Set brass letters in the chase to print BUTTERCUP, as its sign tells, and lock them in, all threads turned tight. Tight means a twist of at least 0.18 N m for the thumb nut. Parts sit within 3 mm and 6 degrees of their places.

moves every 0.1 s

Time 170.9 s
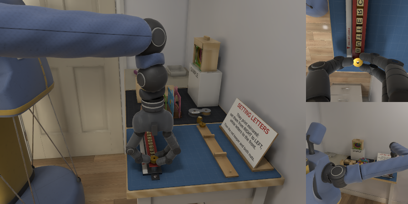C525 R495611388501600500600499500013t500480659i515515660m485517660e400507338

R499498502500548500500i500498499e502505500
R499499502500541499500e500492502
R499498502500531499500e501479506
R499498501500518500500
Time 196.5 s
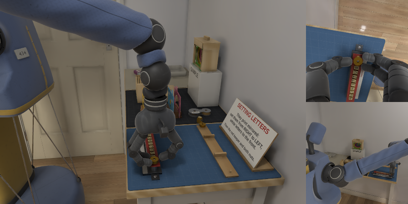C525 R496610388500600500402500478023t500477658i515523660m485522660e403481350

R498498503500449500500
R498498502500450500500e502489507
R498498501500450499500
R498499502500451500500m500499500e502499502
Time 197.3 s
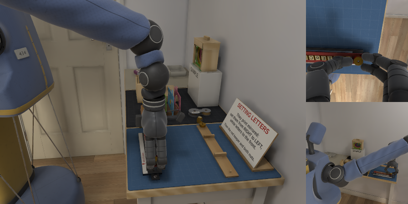C525 R495610389500600500516500401020t500478658i515521660m485520660e403477352

Rt500502499i500498499m500498499e498533482
R499499500500507500500t500506498i500495498m500495498e499534483
R500499501500528500500t500511494i500491495m500491495
R500499502500541500500i500491496
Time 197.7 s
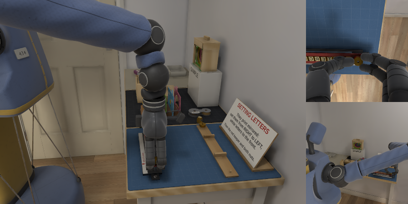C525 R496611389500600500500500400013t500482657i515518659m485517659e402488346

R500498501500548500500t500510495i500490496m500491496
R500498500500550500500t500508496i500492497m500492497e502511497
R500498500500549500500t500507497i500493498m500493498
R500498500500549500500t500506498i500494498m500494498
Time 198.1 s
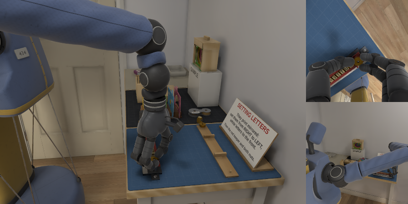C525 R496611389500600500433500425012t500482657i515517659m485516659e402492344

R500498500500549500500t500505498i500496498m500496498e502510498
R500499500500549500500t500503499i500497499m500497499
R500499499500547500500t500502499i500498499m500498499e502504500
R499499499500546500500t500501499i500499499m500499499e501501500
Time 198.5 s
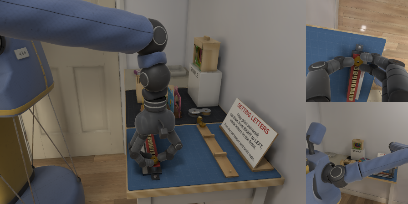C525 R496611388500600500401500487013t500482657i515517659m485517660e402495343

R499499500500546500500t500501500
R499499499500548500500
R499499499500549500500t500504499i500497499m500496499e500510497
R498499499500549500500t500509495i500492496m500492496
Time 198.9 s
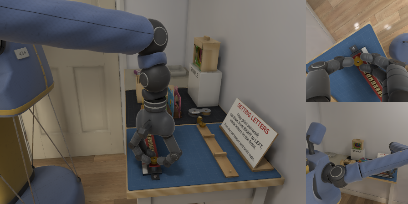C525 R496611387500600500416500555013t500482658i515517659m485517659e402497342

R498499500500549500500t500514492i500488494m500488494e499507497
R498499500501549500500
R497498500501549500500t500514493m500488494
R497498500500550500500e499508497
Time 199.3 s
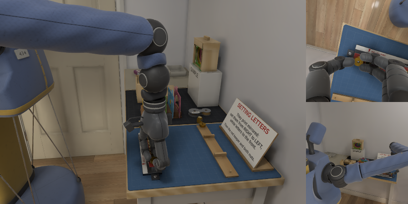C525 R496611387500600500474500597011t500483657i515516659m485517659e401501341

R497498501500549500500i500488495m500487494
R497498502501549500500
R497499502501549500500e501510498
R498499502501549500500
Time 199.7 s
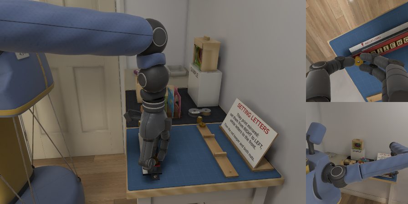C525 R495611387500600500545500589011t500483657i515516659m485517659e401503340

R498499502500549500500e500507498
R498499502500549500500
R498499502501549500500e500500500
R498499502501547499500e499494501
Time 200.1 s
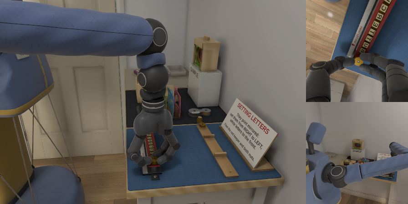C525 R495611387500600500589500545011t500483657i515516659m485517659e401505339

R499499502500543499500e500493502
R499499502500536500500e501491503
R499499501501529500500e500493502
R499499501500519499500
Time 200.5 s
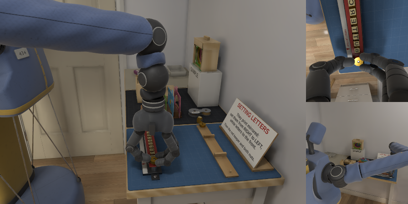C525 R495611388499600500600501491011t500483657i515515659m485517660e401500341

R499499501500512499500
hold
hold
R499499500500509499500
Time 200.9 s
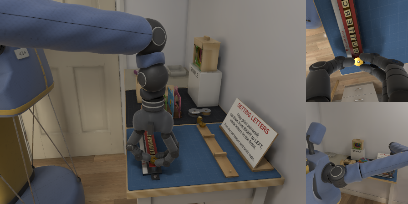C525 R495611388500600500599500483011t500483657i515515660m485518660e401500341

R499499500500518499500
R499499500500523500500
R499499500501524500500i500491494m500484492e500504499
R499499499501517499500
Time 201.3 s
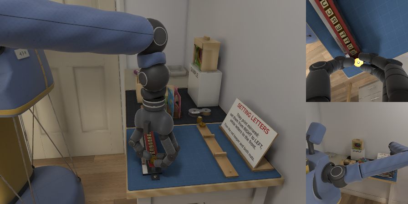C525 R495611389499600500589501454010t500483657i515512659m485519660e402501341

R498498499500509499500
R498498498
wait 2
Rt500507497i500497498m500491496
Rt500499500i500500499m500499500
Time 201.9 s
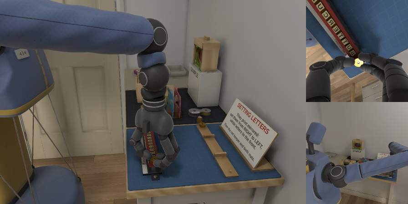C525 R495611389499600499587500451010t500483657i515512659m485519660e402501341

Rt500498500i500502500m500501500
Rt500497500i500503500m500502500
Rt500497500i500505500m500503500
Rt500494500i500511500m500505499
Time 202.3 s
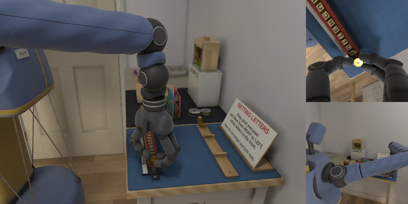C525 R495611389500600500587500450014t500481658i515513659m485522660e401501341

Ri500512501m500505500
Rt500496501i500512502m500503500
Rm500499500
Ri500501501
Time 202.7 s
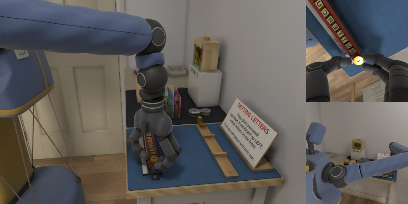C525 R494611388500600500587500450029t500475658i515526660m485526660e400502340

Ri500498500
Ri500497500
Rm500499500
hold
hold
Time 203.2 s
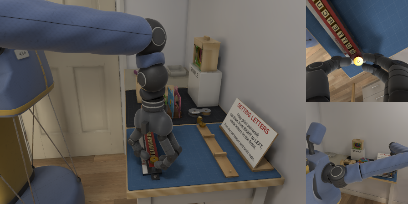C525 R495611388500600500587500450027t500475659i515524660m485524660e401502340

R499488501e499491502
R500479503500499500500e500480506
R507478511500489500500e507480511
R513485519500478500500t500497500i500503500m500504500e517486516
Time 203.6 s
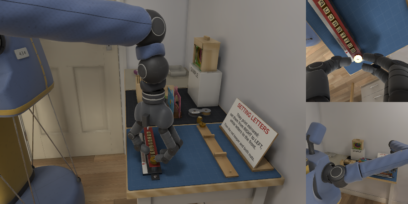C525 R496605390500600500590500456027t500475659i515524660m485524660e401495343

R518492524500470500500e521490518
R518495524500465500500t500497500i500503500e522491519
R516497523499463500500e521494518
R515496522499463499500e519493518
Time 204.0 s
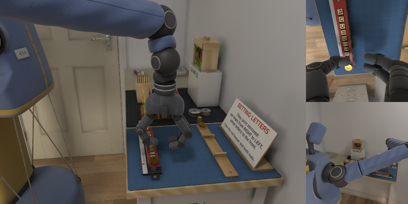C525 R504603399500600500600500503033t500472659i515527660m485527660e410490351

R514497521500463499500e517492517
R513497519500464500500e516492517
R512497518500464500500e516493517
R512497518500464500500e515494517
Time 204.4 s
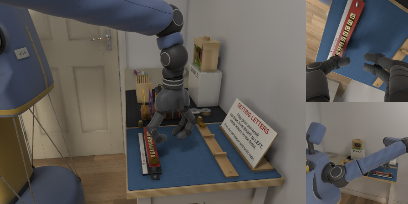C525 R510602407500600500584500555034t500471659i515527660m485528660e417486359

R512497517500464500500e514494517
R512498517500464499500e514494517
R511498517500464499500e513493517
R511497517500463500500e514494518
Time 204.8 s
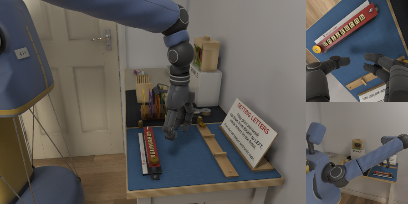C525 R515602414500600500544500590034t500471659i515527660m485528660e422482366

R511498516499463500500e514502514
R511498516500463499500e514507511
R510499516500464500500
R511498516500464500500
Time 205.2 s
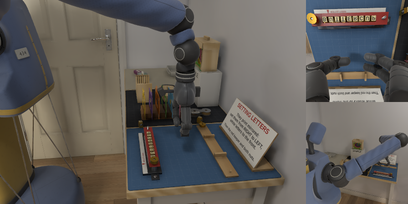C525 R520602421500600500490500600034t500471659i515527660m485528660e428481372

R512498517500463499500e514503515
R511499517500463499500e513507512
R510500516500464500500e513504515
R511500516499464500500e514501518
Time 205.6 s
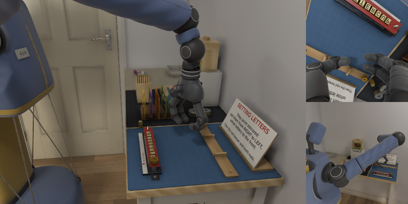C525 R525602428500600500440499580034t500471659i515527660m485528660e433481379

R512500517499463499500e514508514
R512500518500463499500e514508514
R512501517500464500500e513502519
R512501518500463500500e514504519
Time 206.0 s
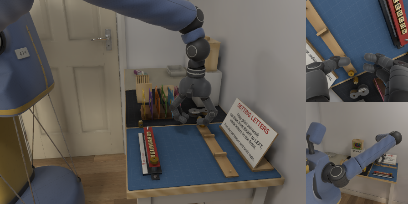C525 R531603434500600500407500537034t500471659i515527660m485528660e438482386

R512501519500463500500e514509517
R513501519500464499500
R514502520500464499500e515507521
R515502521499464499500e516510521
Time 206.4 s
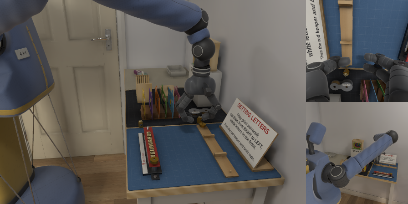C525 R536604441500600500400500491034t500471659i515527660m485528660e443483394

R515503522500466499500
R515505522500469500500e516511524
R513506519500474500500e515515520
R510508515500480499500e512515514
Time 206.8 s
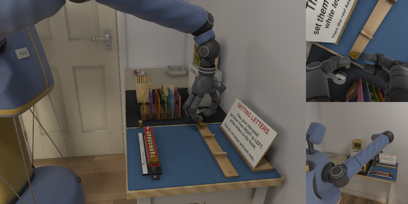C525 R544607451499600500419500442034t500471659i515527660m485528660e449487404

R505509508500489499500
R501508503500496499500
R500504501
R499502501
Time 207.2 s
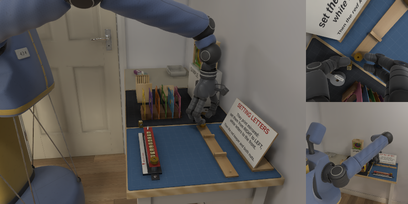C525 R545611453500600500425500434034t500471659i515527660m485528660e451489405

hold
hold
hold
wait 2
R499504501
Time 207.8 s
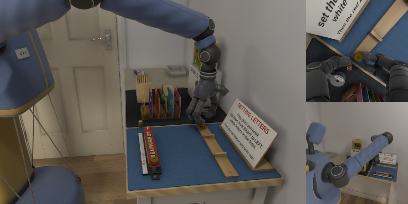C525 R545611453500600500425501434034t500471659i515527660m485528660e451490405

R498510501499500501500
R498513501
R499511501t500502500i500498500m500497500
R499507500t500504499i500498499m500499499
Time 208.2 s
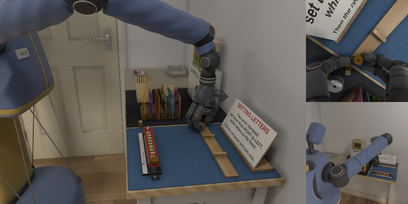C525 R545616453499600500425499434033t500472659i515527660m485527660e452493406

R499503500t500502500i500498500m500498500
Rt500502499i500499499
R499499501t500503499i500498499m500498499
Rt500502500i500497500m500497500
Rt500503501i500496501m500495501
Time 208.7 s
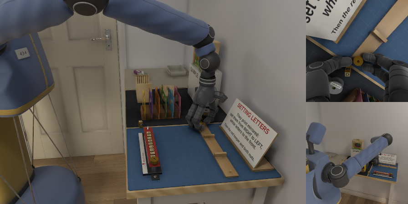C525 R545618453499600500425499434025t500476658i515524659m485524659e453493406

Rt500503501i500496501m500496501
Ri500495500m500495500
Rt500503500i500495500m500495500
Rt500503500i500495500m500495500
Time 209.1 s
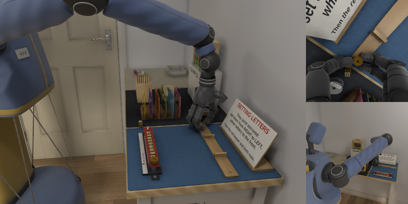C525 R545618453499600500425499434017t500479659i515519660m485518660e453493406

Rt500503500i500499500m500495500
Rt500498500i500501500m500495500
Rt500500499i500498499m500499499
Rt500503498i500496498m500498498
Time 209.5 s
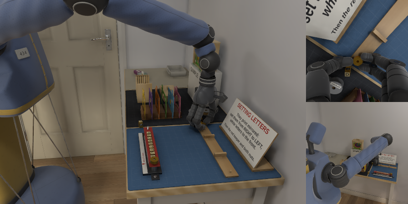C525 R545618453499600500425499434016t500479659i515518660m485516660e453493406

Rt500505497i500495498
Rt500505498m500497499
Ri500496499
Rm500497499
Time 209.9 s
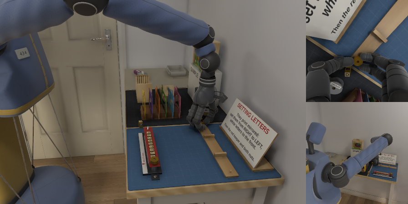C525 R545618453499600500425499434013t500481658i515517660m485516660e453494406

hold
R499497501
R499489501500498500500
R497478500500495500500i500495498
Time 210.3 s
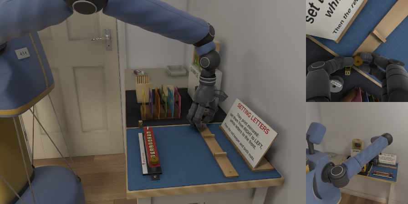C525 R545615453499600500427499432013t500481658i515517660m485516660e452493406

R489467498500488499500
R479461495500480499500
R468463491500472500500t500504498m500496498e479475478
R462469489500467501500t500505498e477482471
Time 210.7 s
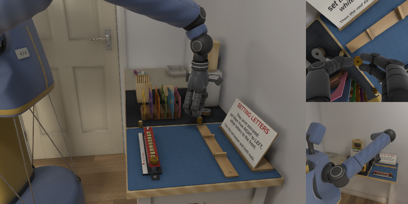C525 R535600450501600500452500412013t500481658i515516660m485515660e445481399

R460476488500465501500
R460480489500464500500t500506498i500494498m500495498
R459486489500464500500i500494497
R458491489499465501500e478497470
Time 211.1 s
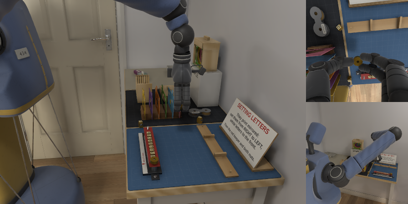C525 R518593444502600500504500400012t500481658i515516660m485515660e432472386

R457496488499464501500e478503468
R456500487500465501500e476499471
R454502486500467501500
R455502487499471500500
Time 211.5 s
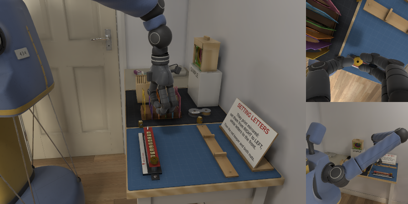C525 R501594439502600500547499412012t500481659i515516660m485515660e421471372

R461503490499478500500
R469504492500485501500
R482507495500492501500
R493508499500497501500
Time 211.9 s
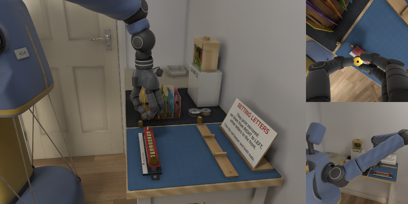C525 R488597435502600500567499426012t500481659i515516660m485515660e413471364

R498505501
R499501501
hold
hold
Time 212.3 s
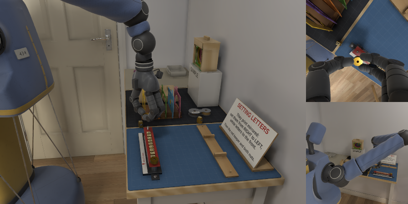C525 R488598435501600500567499426012t500481659i515516660m485515660e414472364

hold
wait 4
R501503503
R502508504
R502514504e508516497
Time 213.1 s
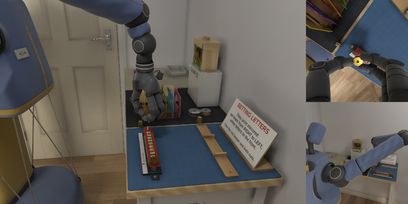C525 R489600436501600500567499426012t500481659i515516660m485515660e415473365

R502516504e508524491
R500515502
R500510502501499499500
R499506502
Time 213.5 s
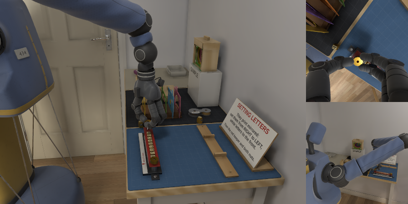C525 R490606436502600501568500426012t500481659i515516660m485515660e418480363

R499504501
R499503501
R499503501
hold
